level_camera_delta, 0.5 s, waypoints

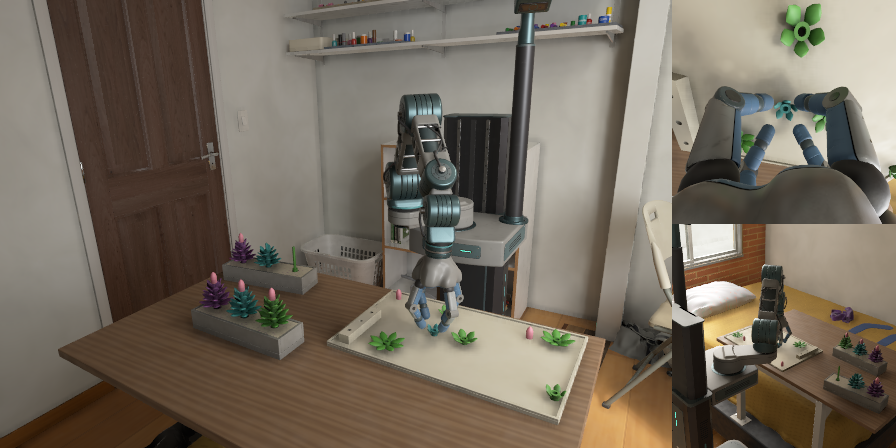R 204 552 993, -5 100 -2, 41 0 -91, 45, tips 0 -32 157, 32 0 157, 0 32 157, -32 0 157. Base. Camera 601, -1 30 95, 100 4 0

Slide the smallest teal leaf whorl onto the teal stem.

R500515500500501500499t500500500i500500500m500500500r500500500 B500500500
